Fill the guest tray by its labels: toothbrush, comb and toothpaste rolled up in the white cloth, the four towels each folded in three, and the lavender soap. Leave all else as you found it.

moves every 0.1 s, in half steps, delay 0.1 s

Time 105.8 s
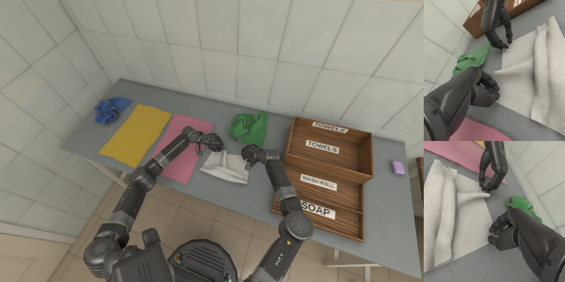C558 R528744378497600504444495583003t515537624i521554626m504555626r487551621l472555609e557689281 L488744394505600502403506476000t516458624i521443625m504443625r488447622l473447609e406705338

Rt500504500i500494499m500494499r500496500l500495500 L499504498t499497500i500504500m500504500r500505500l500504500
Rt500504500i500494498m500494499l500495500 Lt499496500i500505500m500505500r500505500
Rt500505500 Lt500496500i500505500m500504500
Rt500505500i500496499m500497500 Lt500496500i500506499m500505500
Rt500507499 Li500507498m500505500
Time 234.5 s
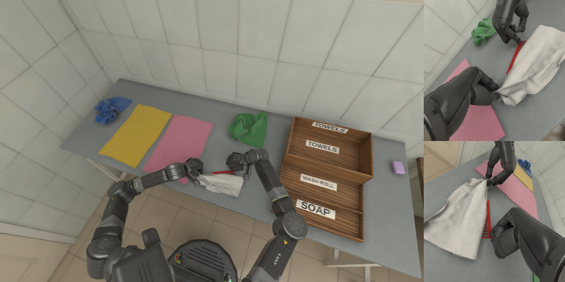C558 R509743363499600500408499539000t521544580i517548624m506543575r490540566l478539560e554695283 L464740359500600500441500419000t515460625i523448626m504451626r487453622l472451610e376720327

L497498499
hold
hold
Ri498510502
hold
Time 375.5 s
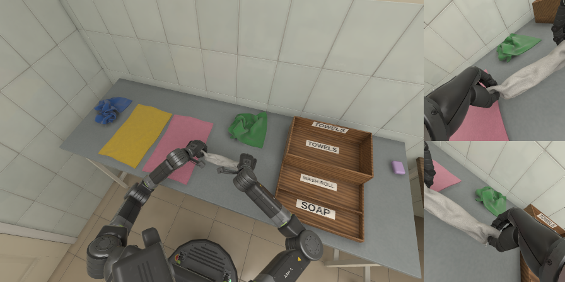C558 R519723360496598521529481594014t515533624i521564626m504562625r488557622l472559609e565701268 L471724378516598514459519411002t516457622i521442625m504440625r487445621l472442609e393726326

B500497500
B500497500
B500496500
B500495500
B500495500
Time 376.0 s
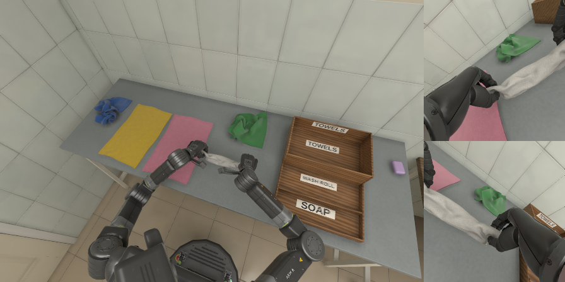C558 R521723359496598521529481594014t515533624i521564626m504562625r488557622l472559609e566701268 L473724377516598513459519411002t516457622i521442625m504440625r487445621l473443609e395726326

B500494500
B500493500
B500493500
B500492500
B500492500
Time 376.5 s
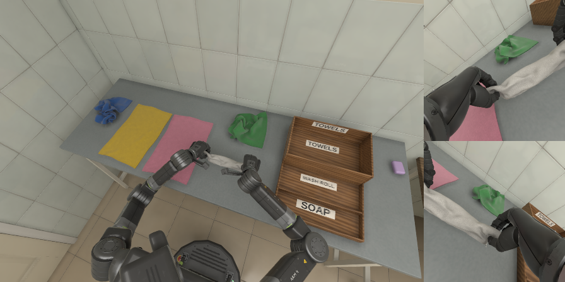C558 R524723358496598521529481594014t515533624i521564626m504562625r488557622l472559609e570701267 L476724376516598514459519411002t516457623i521442625m504440625r487445621l473443609e398726325

B500491500
B500491499
B500490500
B500490500
B501490500
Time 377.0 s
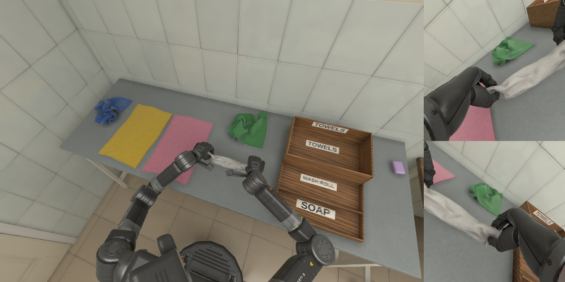C558 R529723356496598521529481594014t515533624i521564626m504562625r488557622l472559609e575701264 L481724374516598513459519411002t516457623i521442625m504440625r487445621l473443609e404726322

B501490499
B500489500
B500489500
B500489500
B500489500
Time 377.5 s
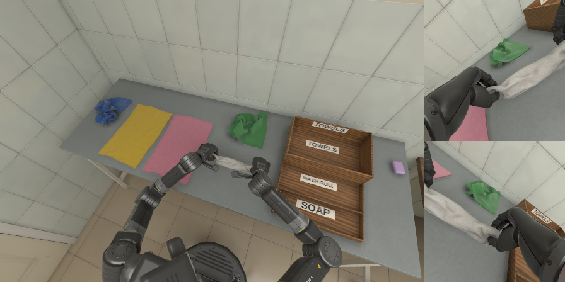C558 R535723354496598521529481594014t515533624i521564626m504562625r488557622l472559609e581701263 L487724372516598514458519411002t516457623i521442625m504440625r487445621l473443609e409726321

B500489500
B500489500
B500489500
B500490500
B500490499
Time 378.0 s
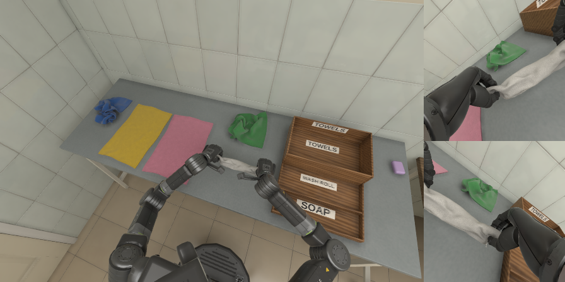C558 R540723352496598521529481594014t515533624i521564626m504562625r488557622l472559609e586701260 L492724370516598513459519411002t516457623i521442625m504440625r487445621l473443609e415726319

B500490499
B500490500
B500491500
B500491500
B500492500
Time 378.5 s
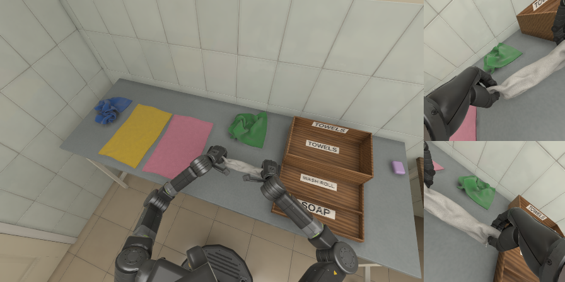C558 R545723350496598521529481594014t515533624i521564626m504562625r488557622l472559609e591701258 L498724368516598513458519411002t516457623i521442625m504440625r487445621l473443609e420726317

B500493500
B500493500
B500493500
B500494500
B500495500
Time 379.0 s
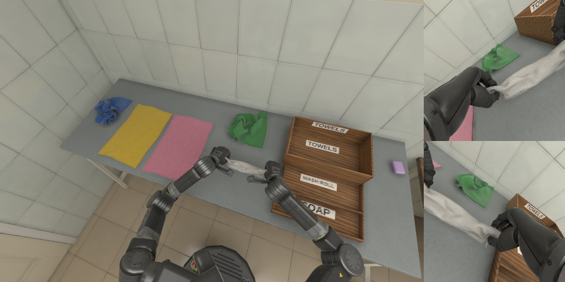C558 R549723349496598521529481594014t515533624i521564626m504562625r488557622l472559609e595701257 L501724367516598513458519411002t516457623i521442625m504440625r487445621l473443609e423726316

B500495500
B500496500
B501497500
B501497500
hold
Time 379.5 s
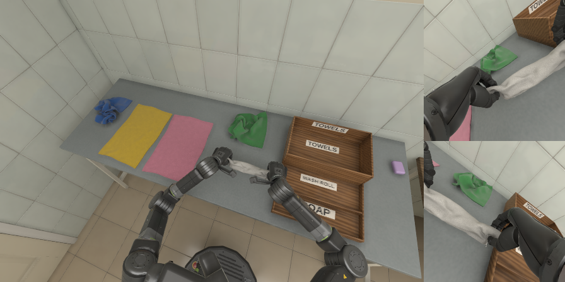C558 R551723348496598521529481594014t515533624i521564626m504562625r488557622l472559609e597701257 L503724366516598514458519411002t516457623i521442625m504440625r487445621l473443609e425726315

hold
hold
B499499500
hold
B500498500
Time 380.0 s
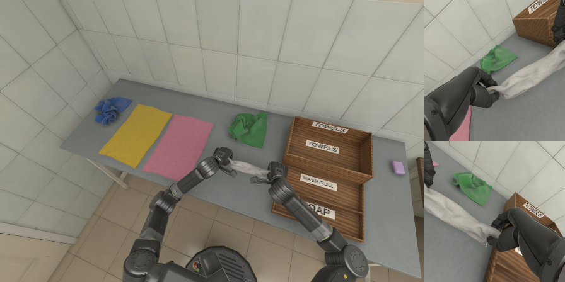C558 R551723348496598521529481594014t515533624i521564626m504562625r488557622l472559609e597701256 L504724366516598513458519411002t516457623i521442625m504440625r487445621l473443609e425726315

B501497500
B500496500
B500496500
L499496496 B500496500
B500495500
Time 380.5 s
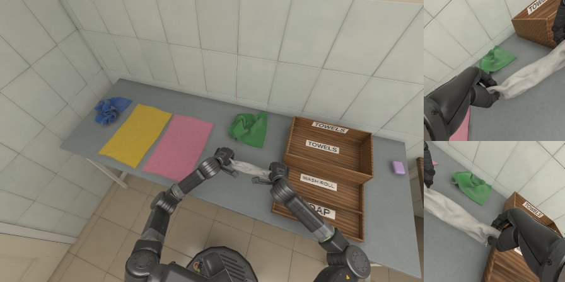C558 R553723347496598521529481594014t515533624i521564626m504562625r488557622l472559609e599701256 L506724366516598513458519411002t516457623i521442625m504440625r487445621l473443609e427726314

B500494500
B500493500
B500493500
B500493500
B500492499
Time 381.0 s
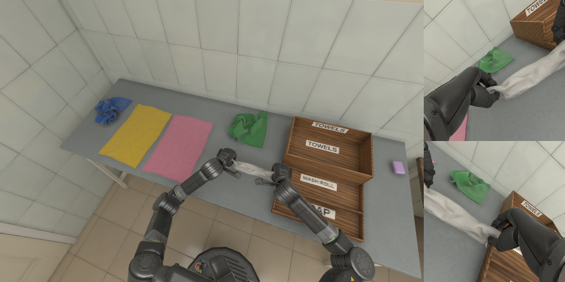C558 R557723346496598521529481594014t515533624i521564626m504562625r488557622l472559609e602701254 L509724364516598513458519411002t516457623i521442625m504440625r487445621l473443609e431726313

B500491499
B500491500
B500491500
B500490500
B500490500
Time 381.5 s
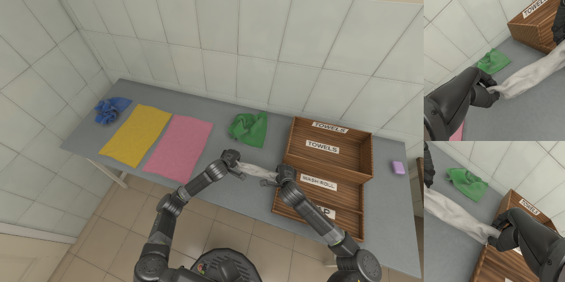C558 R561723344496598521529481594014t515533624i521564626m504562625r488557622l472559609e607701252 L513724363516598513458519411002t516457623i521442625m504440625r487445621l473443609e436726311

B500490500
B500490500
B501489500
B501489500
B500489500
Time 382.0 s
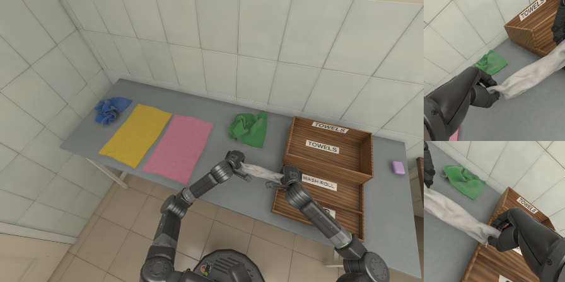C558 R567723342496598521529481594014t515533624i521564626m504562625r488557622l472559609e613701251 L519724361516598513458519411002t516457623i521442625m504440625r487445621l473443609e441726309

B500489500
B500489500
B500489500
B500489499
B500489499
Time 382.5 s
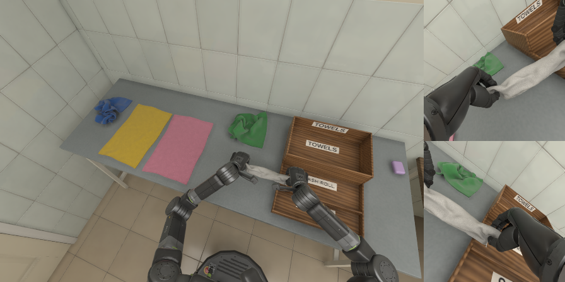C558 R572723340496598521529481594014t515533624i521564626m504562625r488557622l472559609e618701248 L524724359516598513458519411002t516457623i521442625m504440625r487445621l473443609e447726307

B500490500
B500490500
B500490500
B500490500
B500491500
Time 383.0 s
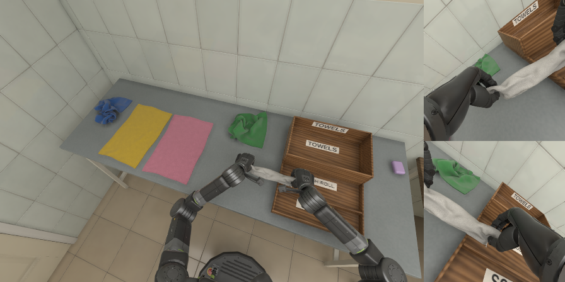C558 R578723338496598521530481594014t515533624i521564626m504562625r488557622l472559609e623701246 L530724357516598513458519411002t516457623i521442625m504440625r487445621l473443609e452726305

B500491500
B500492500
B500492500
B500492500
B500493500
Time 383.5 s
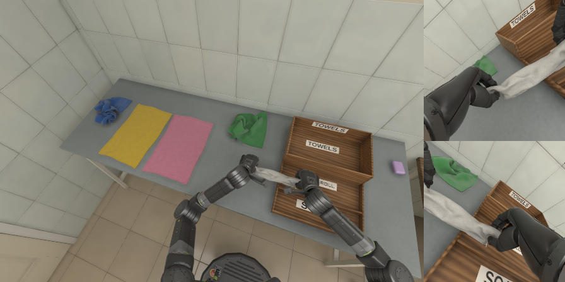C558 R582723336496598521530481594014t515533624i521564626m504562625r488557622l472559609e628701245 L534724355516598513458519411002t516457622i521442625m504440625r487445621l473443609e456726304

B500494500
B500494500
B501495500
B501496500
B500496500
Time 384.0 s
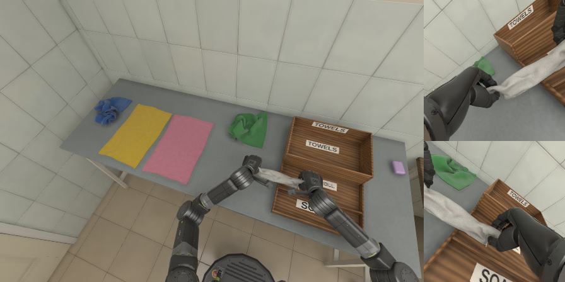C558 R585723335496598521530481594014t515533624i521564626m504562625r488557622l472559609e630701244 L537724354516598513458519411002t516457623i521442625m504440625r487445621l473443609e458726303

B500496500
hold
B500498500
hold
hold
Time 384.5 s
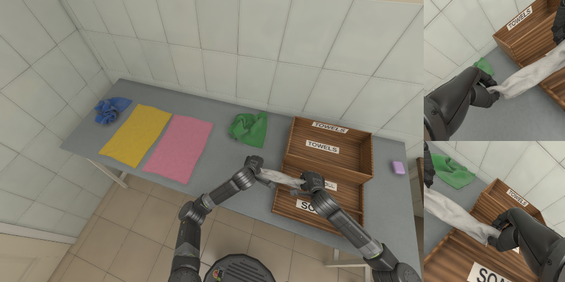C558 R586723335496598521530481594014t515533624i521564626m504562625r488557622l472559609e632701243 L539724353516598513458519411002t516457623i521442625m504440625r487445621l473443609e460726302

hold
B500499499
B500498499
B500497500
B500497501
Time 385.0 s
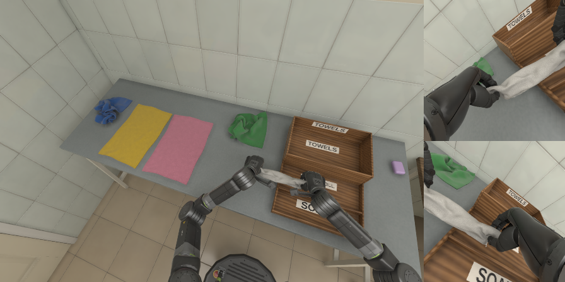C558 R587723335496598521530481594014t515533624i521564626m504562625r488557622l472559609e632701243 L539724353516598513458519411002t516457622i521442625m504440625r487445621l473443609e461726302

B500496500
B500495500
B500494500
B500494500
B500493500
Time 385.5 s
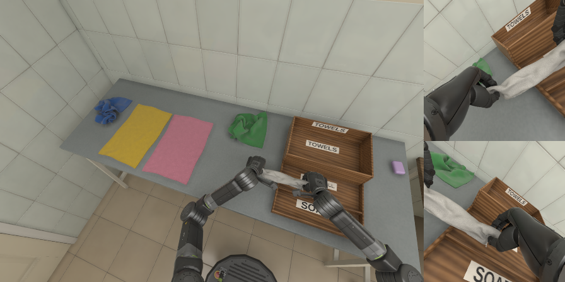C558 R589723334496598521530481594014t515533624i521564626m504562625r488557622l472559609e635701242 L542724352516598513458519411002t516457623i521442625m504440625r487445621l473443609e463726301

B500492500
B500492500
B500492499
B500491500
B500490500
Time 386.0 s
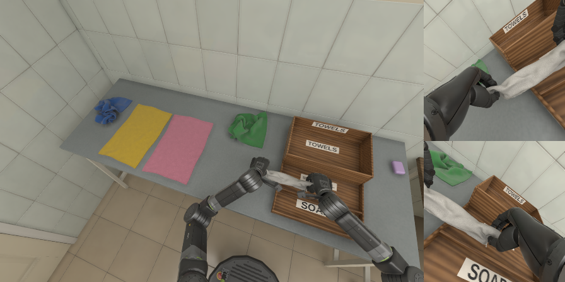C558 R593723332496598521530481594014t515533624i521564626m504562625r488557622l472559609e638701241 L545724351516598513458519411002t516457623i521442625m504440625r487445621l473443609e467726300

B500490500
B500490500
B500490500
B500489500
B500489500
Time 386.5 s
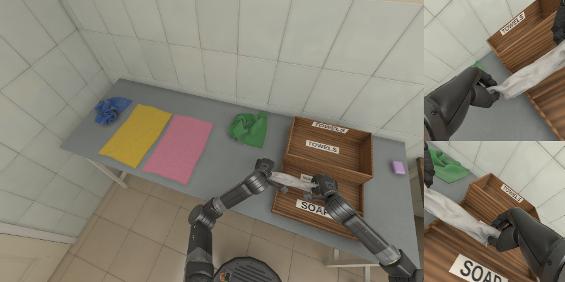C558 R599723330496598521530481594014t515533624i521564626m504562625r488557622l472559609e644701238 L551724349516598513458519411002t516457623i521442625m504440625r487445621l473443609e473726298

B500489500
B501489499
B501489499
B500490500
B500490500
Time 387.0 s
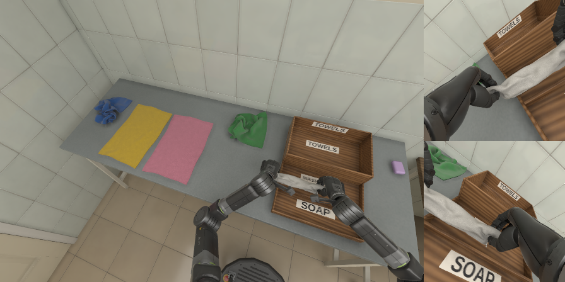C558 R605723328496598521530481594014t515533624i521564626m504562625r488557622l472559609e650701236 L557724347516598513458519411002t516457623i521442625m504440625r487445621l473443609e479726296

B500489500
B500490500
B500490500
B500490500
B500491500
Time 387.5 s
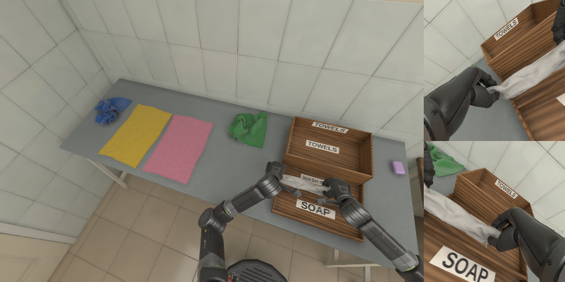C558 R610723326496598521530481594014t515533624i521564626m504562625r488557622l472559609e655701234 L562724345516598513458519411002t516457623i521442625m504440625r487445621l473443609e484726294

B500491500
B500492500
B500492500
B500493499
B500494500
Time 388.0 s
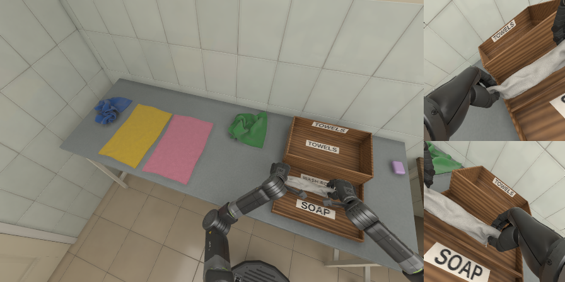C558 R614723324496598521530481594014t515533624i521564626m504562625r488557622l472559609e659701233 L566724343516598513458519411002t516457623i521442625m504440625r487445621l473443609e488726292

B500494500
B500494500
B500496500
B500497500
B500497500
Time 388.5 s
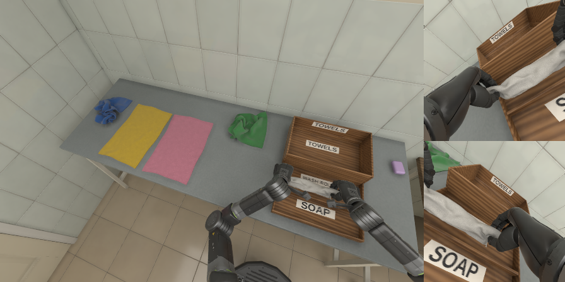C558 R617723323496598521530481594014t515533624i521564626m504562625r488557622l472559609e662701232 L569724342516598513458519411002t516457623i521442625m504440625r487445621l473443609e491726291

B500497500
hold
hold
hold
B500498500
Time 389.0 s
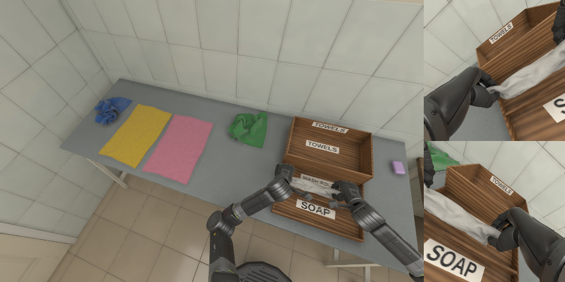C558 R618723323496598521530481594014t515533624i521564626m504562625r488557622l472559609e663701231 L570724342516598513458519411002t516457623i521442625m504440625r487445621l473443609e491726291

B500497500
B500495500
B500494500
B500493500
B500492500
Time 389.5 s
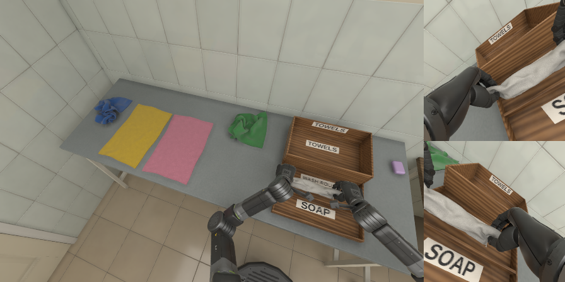C558 R619723322496598521530481594014t515533624i521564626m504562625r488557622l472559609e664701231 L572724341516598513458519411002t516457623i521442625m504440625r487445621l473443609e493726290

B501491500
B501490500
B500490499
B500490499
B500490500
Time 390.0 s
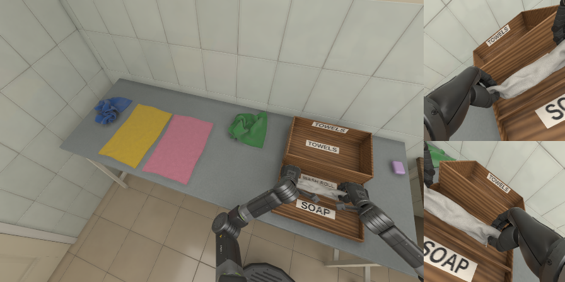C558 R624723321496598521530481594014t515533624i521564626m504562625r488557622l472559609e669701229 L577724340516598513458519411002t516457623i521442625m504440625r487445621l473443609e498726289

B500489500
B500490500
B500491500
B500492500
B500493500
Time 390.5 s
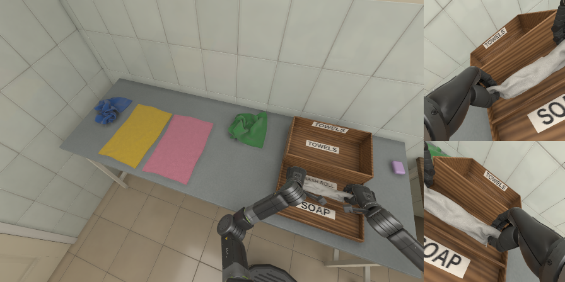C558 R630723318496598521530481594014t515533624i521564626m504562625r488557622l472559609e675701227 L582724337516598513458519411002t516457623i521442625m504440625r487445621l473443609e504726286

B500494500
B500495500
B500496500
hold
hold
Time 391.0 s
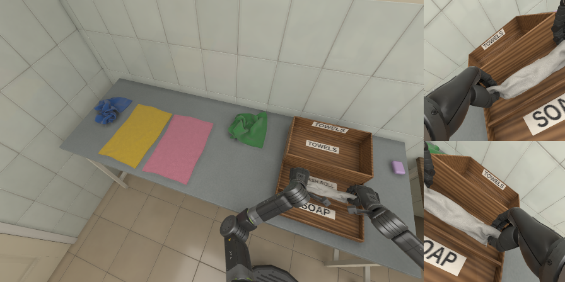C558 R632723317496598521530481594014t515533624i521564626m504562625r488557622l472559609e677701226 L585724336516598513458519411002t516457623i521442625m504440625r487445621l473443609e506726286

hold
hold
hold
R503506510506500498500 L503506510506500498500
R505514522513498494500 L505514522511500495500
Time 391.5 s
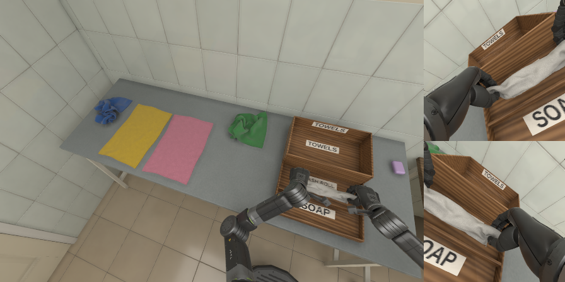C558 R632723318497598521530481593014t515533624i521564626m504562625r488557622l472559609e677702226 L585724337516598514458519412002t516457623i521442625m504440625r487445621l473443609e506727285

R504518528515498493500 L506518525515498493500
R505516530515498493500 L506516525515498493500
R504516528515498493500 L506516525515500493500
R506516525515498493500 L505518524515500493500
R504516520515500495500 L503518518515498493500
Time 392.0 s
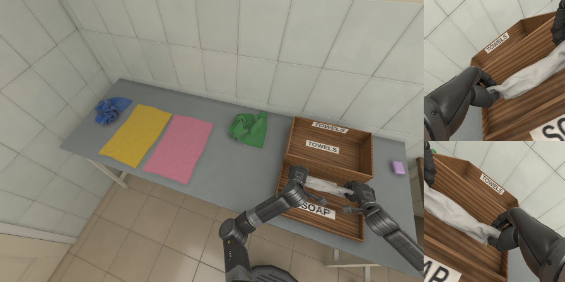C558 R634728326502594533527467591014t515533624i521564626m504562625r488557622l472559609e675707226 L587729344521594526460532414002t516457622i521442625m504440625r487445621l473443609e504731282

R504518511513500496500 L502516512513500494500
R502516508513500496500 L502516508511500496500
R504516507511500496500 L502516508511500496500
R502518508511500496500 L502518508513500494500
R502518506511500495500 L502516508511500495500
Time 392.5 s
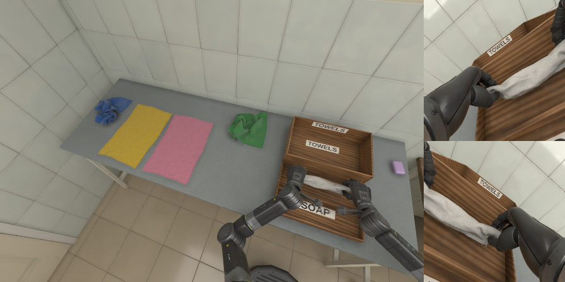C558 R635733330505590543526457587014t515533624i521564626m504562625r488557622l472559609e674711224 L588733348525590535461542418002t516457622i521442625m504440625r487445621l473443609e502734279

R500514500 L501514502
R499510496498500501500 L498510494498500501500
R498508494495500504500e503494501 L498510492
R496508493494500502500 L498508492494500502500
R498508492494500502500 L496510495494500502500
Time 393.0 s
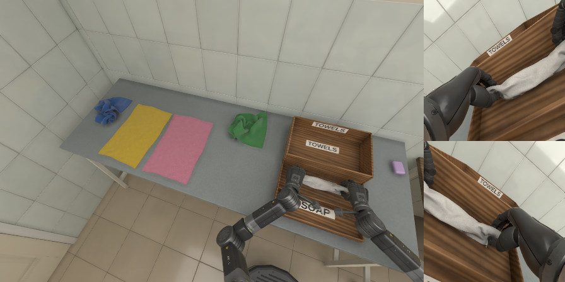C558 R636737330506589545525455586014t515533624i521564626m504562625r488557622l472559609e674713223 L588738348526589538462545419002t516457622i521442625m504440625r487445621l473443609e501736276

R496510493492500502500 L496508495493500504500
R498508492490500503500 L498508492491500505500
R498502492487500504500 L498502492487500504500
R498502492485500507500 L497502490485500505500
R496502493485500507500 L497502490485500507500
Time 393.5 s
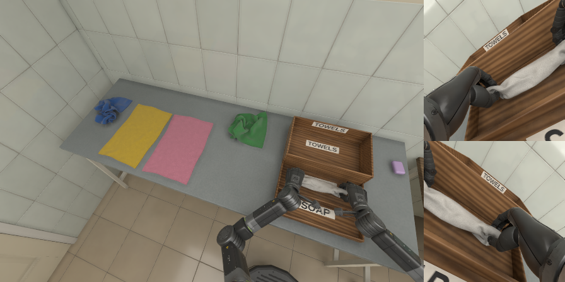C558 R635740328504593538526463589014t515533624i521564626m504562625r488557622l472559609e674712224 L588740347523592530461538416002t516457622i521442625m504440625r487445621l473443609e502735277

R496502493485500505500 L497502490485500507500
R496500493487500504500 L498500492487500504500
R498500492 L496500495492500502500
hold
hold
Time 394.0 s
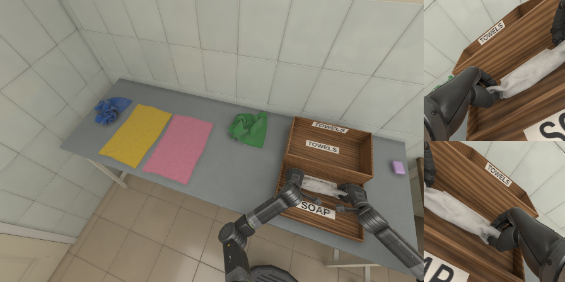C558 R634741327499596527528474593014t515533624i521564626m504562625r488557622l472559609e673710225 L587741345519596519459526412002t516457622i521442625m504440625r487445621l473443609e504733280

hold
hold
hold
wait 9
R502494499489500505500 L500494500489500505500
R503492501480500508500t500503499r500501500l500501500 L499492503480500508500t500496499i500504499r500499500l500499500
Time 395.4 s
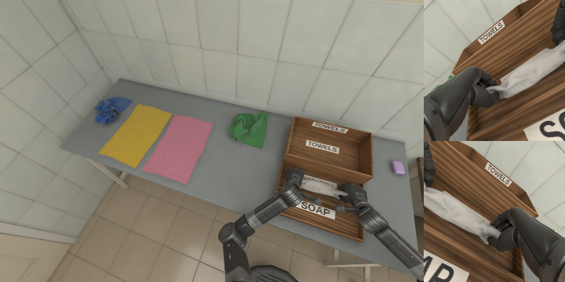C558 R634741326498597524528477593014t515533624i521564626m504562625r488557622l472559609e673709226 L586741345517597517459522412002t516457622i521442625m504440625r487445621l473443609e505732281

R503490503481500508500t500497500i500501499m500505500r500507500l500507500 L499490504481500506500t500506501i500498500m500497500r500493500l499493500
R502492499487500504500i500500499m500503500 L496492501487500504500t500509501m500499500r500494500
R505484494494500502500t500491500i500507500m500508500r500512500l500511500 L493484498t499516501i500492500m500494500r500491500l499490500
R504476492t500495500i500503500m500502500r500505500l500505500 L491476499t499508501i500497500m500499500r500497500l500497500
R506472492t500492500i500507500m500506500r500508500l500508500e510482499 L491472499t500509501i500493501m500494501r500493500l501494500
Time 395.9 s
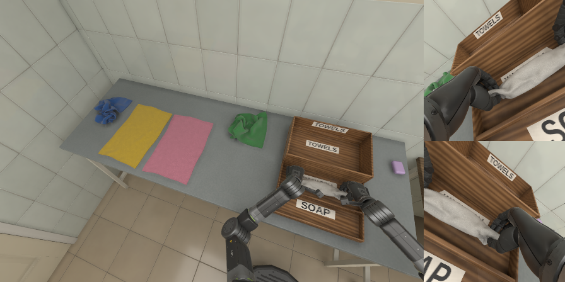C558 R635738326494599514529488595027t515526624i521568625m504568625r487568622l472570609e673706229 L585738345514599507458512410019t515470624i521436625m504436625r487436621l472434609e507728284

R504472492t500498500i500502500m500502500r500502500l500502500 L491470499t500503500i500497500m500498500r500497500l501497500
R504474492t500493500i500507500m500507500r500507500l500507500 L489472499t500508500i500492500m500492500r500492500l500492500
R505472490500498500500t500492500i500508500m500508500r500508500l500508500 L489470497t500501500i500499500m500499500r500499500l500498500
R506464479499494496500 L481466487503506503500t500506500i500494500m500494500r500494500l500494500e482484510
R504458465500490494500t500498500i500501500m500501500r500502500l500501500 L474458477506512505500t500502500i500498500m500498500r500498500l500498500
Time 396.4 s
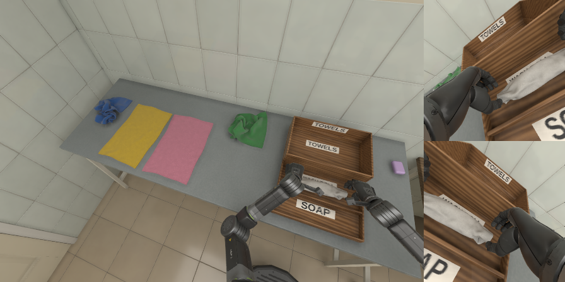C558 R637732324494599514528488595042t515518624i521576625m504576625r487576622l472578610e675702228 L583732345514599507458512410030t515476624i521431626m504431625r487430621l472428609e506726286

R502454460501486491500t500498500i500501500m500502500r500502500l500502500 L470456472506514506500t500508500i500492500m500492500r500492500l500492500
R503456457501486491500 L470456470506514506500t500502500i500498500m500498500r500498500l500498500
R504458459501486491500 L470456472506514506500t500506500i500494500m500494500r500494500l500494500
R503458457500486492500t500498500i500502500 L470456472506514505500t500502500i500499500m500499500r500499500l500499500
R504456459500486492500 L468456472506514505500t500504500i500496500m500496500r500496500l500496500
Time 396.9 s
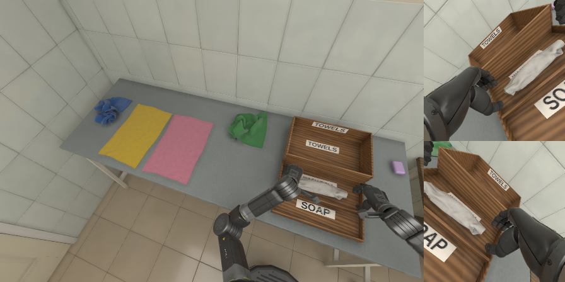C558 R638719312501599515514485598048t515515624i522578625m504579625r487579622l472581610e682696221 L574719337509599512445515418045t515483624i521423626m504423625r487423622l472420609e497722288

R504454459501486491500 L468456472506514506500i500499500m500498500r500498500l500499500
R503456457501486491500 L470456472506514506500i500498500l500498500
R502458460500486492500 L471460473506514506500m500499500r500499500
R501474475 L482474483
R500490492499496498500 L494490494
